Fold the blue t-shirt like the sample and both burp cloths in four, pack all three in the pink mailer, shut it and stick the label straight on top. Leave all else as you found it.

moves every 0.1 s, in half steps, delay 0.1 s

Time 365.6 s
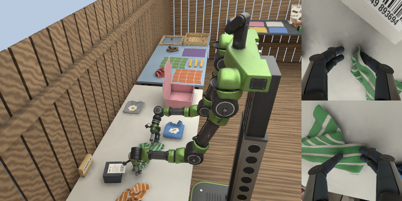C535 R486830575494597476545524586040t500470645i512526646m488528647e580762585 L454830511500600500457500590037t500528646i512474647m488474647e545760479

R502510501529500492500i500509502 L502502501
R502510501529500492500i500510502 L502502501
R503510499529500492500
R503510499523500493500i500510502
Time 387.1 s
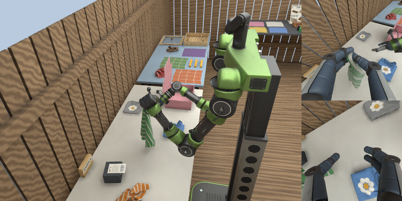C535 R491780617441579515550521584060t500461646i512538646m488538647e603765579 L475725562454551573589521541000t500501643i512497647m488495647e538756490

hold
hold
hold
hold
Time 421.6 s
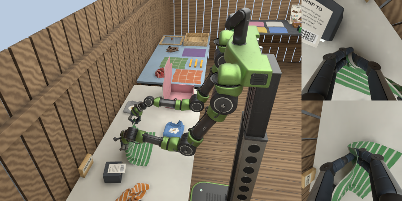C535 R446804605468594508592529527000t500498641i512505644m488506645e564752588 L431804537468594508465480592000t500500643i512496647m488497647e537751487

R490544513498504496500 L512544507
R500532512498504499500 L516532505501496498500
R510522506499504502500 L524524503502496501500
R527514502501502505500 L533516499502496504500
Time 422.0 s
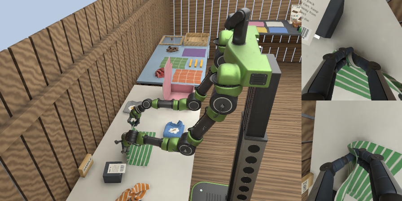C535 R444811607469595508593528524000t500498641i512505644m488506645e562751589 L433811538469595508463480591000t500500643i512496647m488497647e538751487

R540510499502502508500 L546510498503496507500
R553508494502502508500 L555506494503496507500
R559508491502502508500 L562508491503496507500
R558510489502502508500 L561510488505496508500
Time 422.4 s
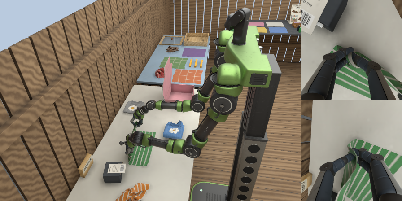C535 R452813607465593509592532524000t500498641i512505644m488506645e571754587 L441813538466594509462478590000t500499643i512496647m488497647e547755484

R556512489500502507500 L557512488505494508500
R550516491500502507500 L554516488506494506500
R547518491500502507500 L551518489504494505500
R547522491503502507500 L551522489506494506500
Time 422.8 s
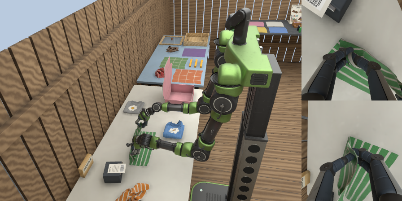C535 R460815605462592510591536523000t500498641i512505644m488506645e581757585 L450815536462592510460474588000t500499643i512496647m488497647e558758481

R547524489503502507500 L549524488505494508500
R547526489503502507500 L549526488505492508500
R547526489500502507500 L547526489505492508500
R544528489500502507500 L546528490506492506500
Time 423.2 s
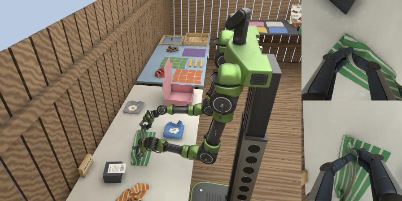C535 R468820604458590511590539522000t500498641i512505644m488506645e590759583 L458819534458590511458470585000t500499643i512496647m488497647e566759477

R544530489502502508500 L544532489506492506500
R541534490501502510500 L541534490506492506500
R540534489501500510500 L541536490505494508500
R533530492500500507500 L535530493505494508500
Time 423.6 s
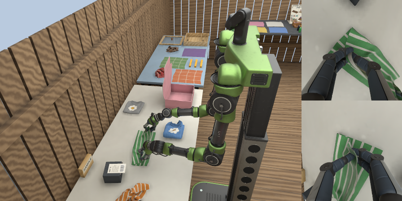C535 R474825602454588512588543522000t500498641i512505644m488506645e597760581 L465825533454588512455466583000t500499643i512496647m488497647e573760474

R527526493501502505500 L527526493506496506500
R516516496 L516514496504496505500
hold
hold
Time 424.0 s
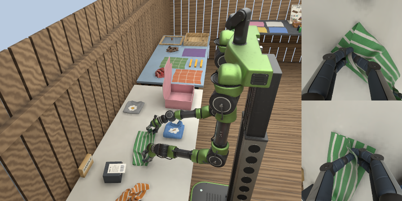C535 R477828602452587513587545521000t500498641i512505644m488506645e599760580 L468828532451586513454462581000t500499643i512496647m488497647e576760472

L501500498500500500500
R503498499
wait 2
L498494499
L492492498
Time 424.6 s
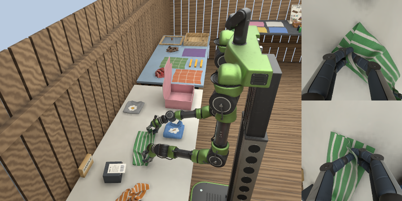C535 R478828601452587513587545521000t500498641i512505644m488506645e600760580 L468828532451587513454463581000t500499643i512496647m488497647e576760472

R501500498 L485490498
L480490497
L479494496
R501500498 L480500497
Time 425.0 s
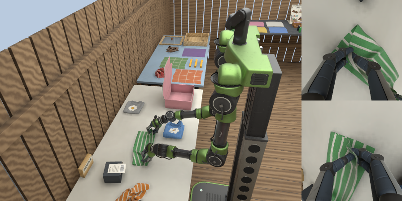C535 R478829601452587513587545521000t500498641i512505644m488506645e600760580 L466827532451586513454462581000t500499643i512496647m488497647e574760473

R503502499 L485506498
L488508500
R503502499
hold
